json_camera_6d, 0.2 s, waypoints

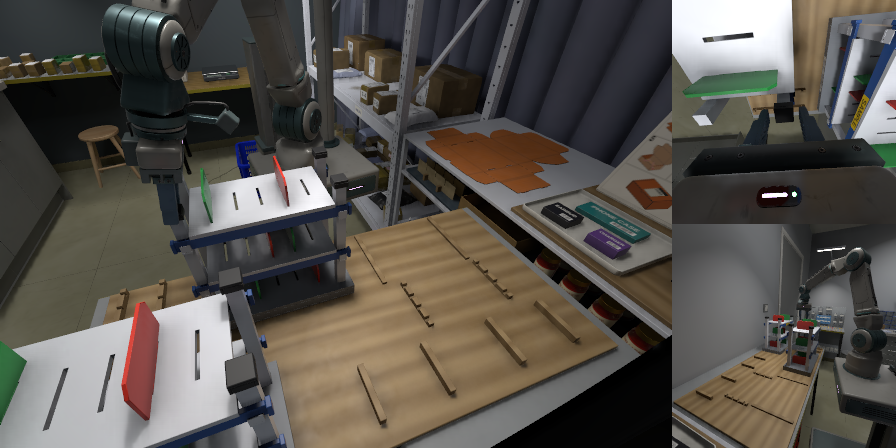R -257 -26 481, -18 81 56, 34 59 -73, 42. Base. Camera 1420, -1 -78 -63
{"arm": {"position": [-0.257, -0.026, 0.481], "rotation": [0.922, -0.059, 0.382, 0.341, 0.588, -0.733], "gripper": 0.042}, "base": [0.000, 0.000, 0.000]}

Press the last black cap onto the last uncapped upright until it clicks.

{"arm": {"position": [-0.263, -0.041, 0.464], "rotation": [0.924, -0.085, 0.373, 0.349, 0.586, -0.732], "gripper": 0.042}, "base": [0.000, 0.000, 0.000]}
